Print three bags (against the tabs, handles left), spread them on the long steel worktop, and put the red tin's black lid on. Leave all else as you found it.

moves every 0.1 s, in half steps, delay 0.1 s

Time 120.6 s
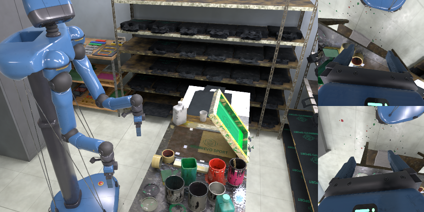C533 R423796506500600500493500600094e360750554 L459773589500600500493500600094e396740632

hold
R510496507504502496500 L503500518498500498500
R525492521512506491500 L508500544498502496500
R540488534519510487500 L514500571496504494500
R552486541523512481500 L519498591496504492500
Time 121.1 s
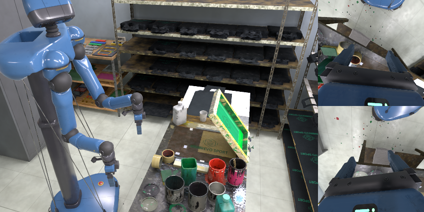C533 R427795509505600506496494600094e361750553 L460773596502600499494501600094e395741634

R558484545525512479500 L521500601496506492500
R558480547527512481500 L519500603494506492500
R554476547529512480500 L515498601495504490500
R550472547531512482500 L509496602497504488500
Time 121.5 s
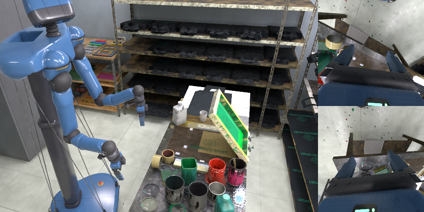C533 R440791520521595524503475597094e363750551 L464773618508599493499507600094e390745645

R548468546531512484500 L501494602499506488500
R546464544531512484500 L491492603501506488500
R544460544531510486500 L485490603501504488500
R542458544533510488500 L481490603501504486500
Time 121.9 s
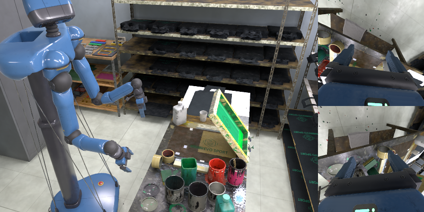C533 R450783530534584543508452587094e366750550 L464771641517598492504508600094e383747653

R538456542533510488500 L477488599503504486500
R534452540534508490500 L471486598507504488500
R532448538536506492500 L463484596509506486500
R528446537536504492500 L457482592509506486500
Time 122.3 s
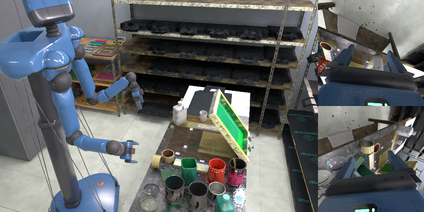C533 R459773539544567560509431572094e368750548 L458769664527596494508504600094e374749657

R526444537536504494500 L450480589511504487500
R524442535536504494500 L446478587513504487500
R520450529532504496500 L452480575511502487500
R517460523526504497500 L461484558510502491500
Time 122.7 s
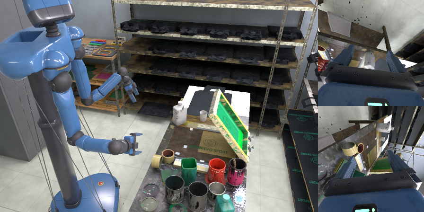C533 R464761547548547574507414550094e371750546 L447764683537593500512495599094e363750657

R511476513516502497500 L476490535506502496500
R504490504 L493496514
hold
R500500500 L500500500
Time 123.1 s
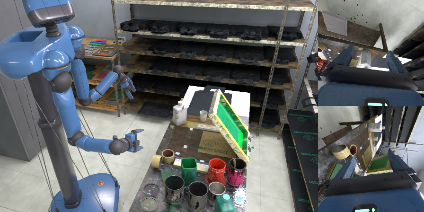C533 R466756549550539578507409541094e371750546 L443762690540591502513492599094e359750655

hold
hold
L500500500
B501501499
B504502498
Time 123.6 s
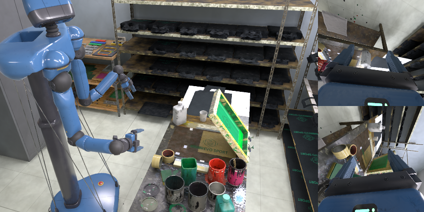C533 R466756549550539577507409541094e371750546 L443762690540592502513492599094e359750655

B508504496
B513505493
B517507490
L504502502500500500500 B520509489
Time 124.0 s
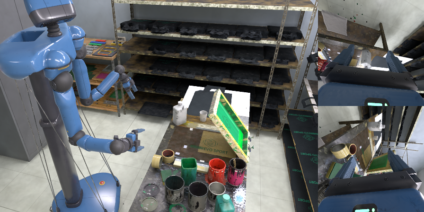C533 R468756549551539577507409541094e374750547 L446762690540591502514492599094e363750657

B523511487
B526512485
B530514483
B532515482
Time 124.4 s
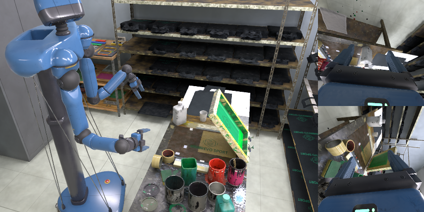C533 R476756550554539575509409541094e381750551 L460762691541591500518492598094e375750661

B535516480
B537516479
B538517478
B539517478
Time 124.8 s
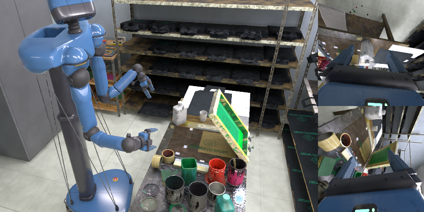C533 R488756550558539571511409540094e393750557 L481762692540591498524492597094e394750667

B540518477
B541518477
B541518477
B541518477
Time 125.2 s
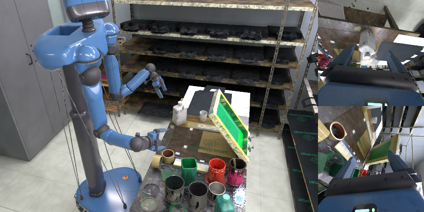C533 R501756548563539567514409539094e407750563 L504762691540591495531492595094e416750672

B540518477
B538518478
B537517479
B535516480
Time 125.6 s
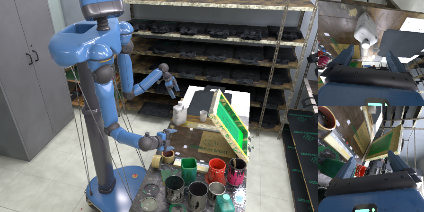C533 R515757546568539562517409538094e422750567 L528763688540592492537492592094e438750676

B533514481
B530513483
B527512485
B524511486
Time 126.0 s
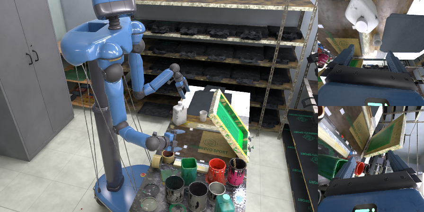C533 R526756544571539558519409537094e434750570 L547763685539592490543492590094e457750678

B520510488
B517508490
B513506493
B509504495
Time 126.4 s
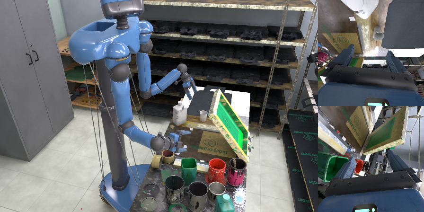C533 R533757542573539555521409537094e442750572 L559763682539592488546492588094e469750678

B505503497
hold
hold
hold
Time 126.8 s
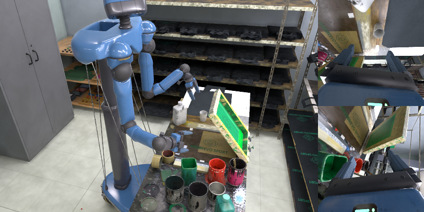C533 R535757541574539555521409536094e445750572 L563763681538592488547492588094e473750679

L510524505502496508492
L527552511503490520500
L539570516505488528500
L543582518508486530500
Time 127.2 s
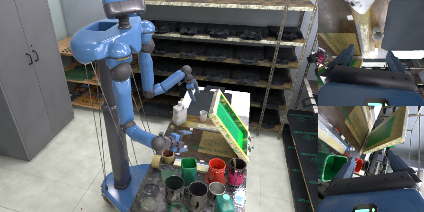C533 R534756541574539555521409536094e444750572 L565768682532594490544494590094e476750679

L543586520508484532500
L539580520506484532500
L531566514505488526500
L523550511505490518500
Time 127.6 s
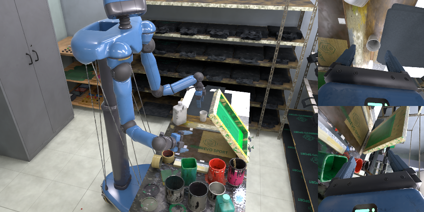C533 R535756542574539555521409536094e445750572 L575787686509600498534499594086e492748680

L512526505503494510500
hold
hold
hold
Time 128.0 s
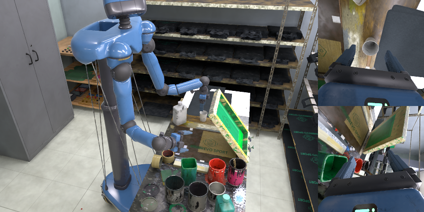C533 R535756542574539555521409536094e445750572 L578794688500600500530500595086e499747681

hold
hold
L514522497
L524542495
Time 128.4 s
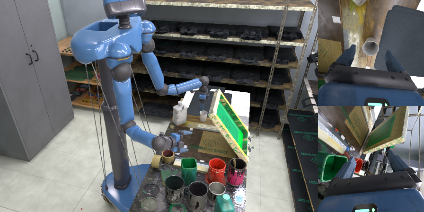C533 R535756542574539555521409536094e445750572 L578793688500600500530500595086e499747681

L518548495
L508548498
L500546500
L498538500
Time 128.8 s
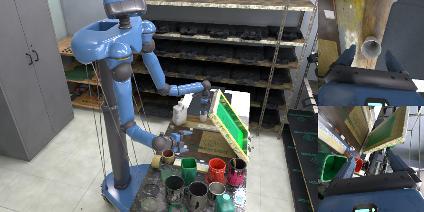C533 R535756541574539555521409536094e445750572 L581804687500600500530500595086e502746681

L498522500
hold
L500500500
L500500500500500500472
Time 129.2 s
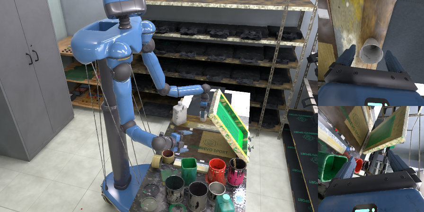C533 R535756542574539555521409536094e445750572 L581809687500600500530500595086e502746681

hold
hold
hold
hold
hold
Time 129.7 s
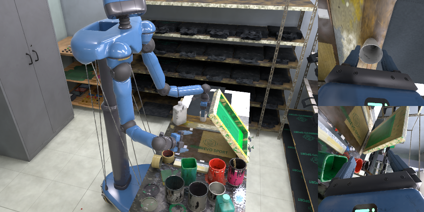C533 R535756542574539555521409536094e445750572 L581809687500600500530500595060e502746681

hold
hold
L494478492
L483458479
L461468452
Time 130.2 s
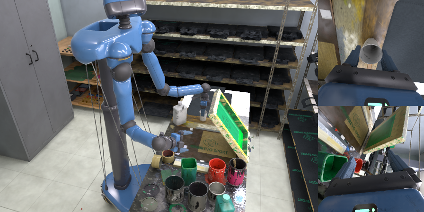C533 R535756542574539555521409536094e445750572 L580806685500600500530500595059e501746681

L442490427
L432498417
L428498420
L424498428
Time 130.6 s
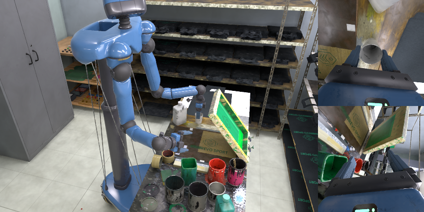C533 R535756541574539555521409536094e445750572 L568803670500600500530500595059e490749678

L419500436
L411500444
L405500453
L402500461
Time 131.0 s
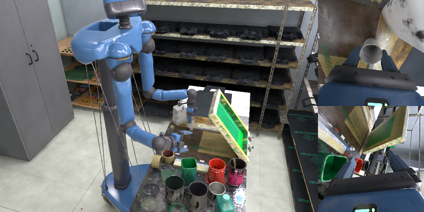C533 R535756542574539555521409536094e445750572 L549803656500600500530500595059e474750678

L402502467
L419512474
L441522481
L469526490
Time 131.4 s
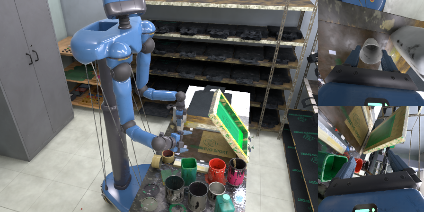C533 R535756541574539555521409536094e445750572 L530804650500600500530500595059e460749686

L490524497498500500527
L500516498
hold
L500500500
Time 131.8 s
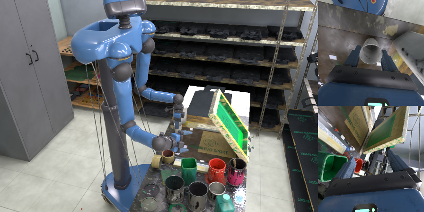C533 R535756542574539555521409536094e445750572 L527809649500600500530500595062e457748688

hold
hold
hold
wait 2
L500468500
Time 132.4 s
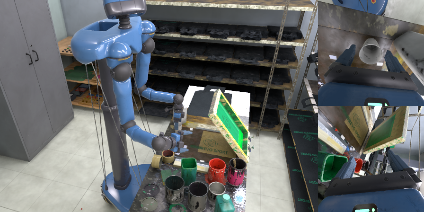C533 R535756542574539555521409536094e445750572 L527809649500600499530500595086e457748688

L504440502500500500470
L533446512
L563466523500500498500
L588486532500500496500
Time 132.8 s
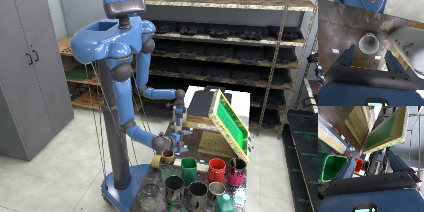C533 R534756542574539555521409536094e445750572 L532799650501600499530501595086e459749686

L600502537500498494500
L604508539500498494500
L604508539500500494500
L604506539500500492500
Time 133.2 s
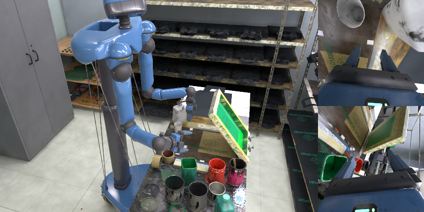C533 R535756541574539555521409536094e445750572 L554799658504600498530501596056e472750679

L604506539500498492500
L602508539500498494500
L604508539500498494500
L604508539500498492500
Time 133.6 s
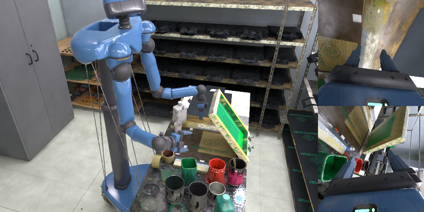C533 R535756541574539555521409536094e445750572 L577801667508600497529500596056e490749677

L604508539500500492500
L604508537498500494500
L600506535498498494500
L584504530500498494500
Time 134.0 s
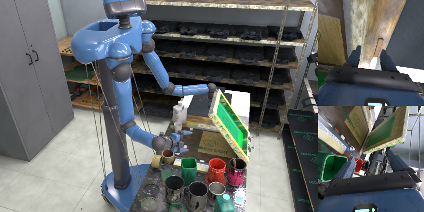C533 R535756541574539555521409536094e445750572 L600803676512599496528501596056e510743678

L563504523
L535502512500500496500
hold
hold
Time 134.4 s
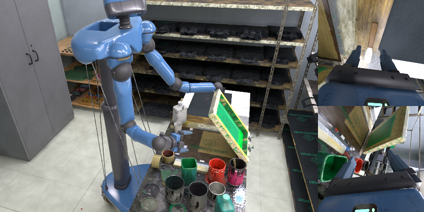C533 R535757542574539555521409536094e445750572 L612803680515599495528500596056e523735680

hold
hold
hold
hold
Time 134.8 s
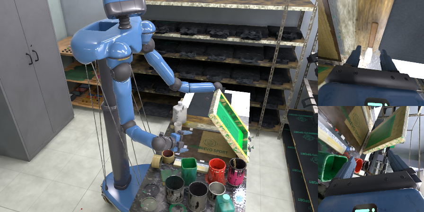C533 R535756541574539555521409536094e445750572 L611803680515599495528500596056e523736680

hold
L498526500500500500483
L498552500
L498564502
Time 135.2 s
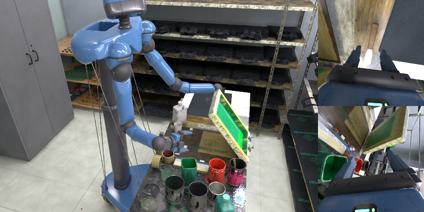C533 R535756541574539555521409536094e445750572 L611808680515599495528500596056e523735680

L500566502
L500556500
L500538500
L500518500
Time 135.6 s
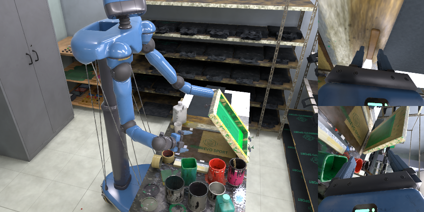C533 R535756542574539555521409536094e445750572 L611821680515599495528500596039e528732680

hold
hold
L498498500500500502461
hold
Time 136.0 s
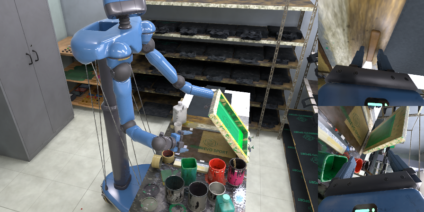C533 R535756541574539555521409536094e445750572 L611822680515599495528500596039e529731680

hold
hold
hold
hold
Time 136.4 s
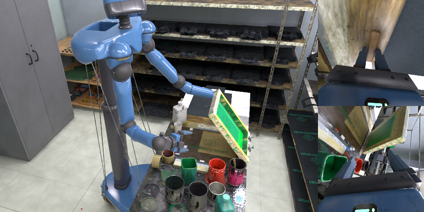C533 R535756542574539555521409536094e445750572 L611822680514599496528500596021e530731680

hold
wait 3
L494480494500506498500
L483464487500512498500
L467474474500522500500
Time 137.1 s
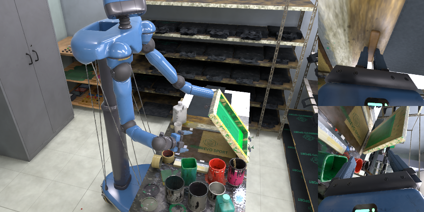C533 R535756542574539555521409536094e445750572 L611820680515599495529500596020e527733680

L452490460500532500500
L446498455500536500500
L446500457500538500500
L446500457500538500500
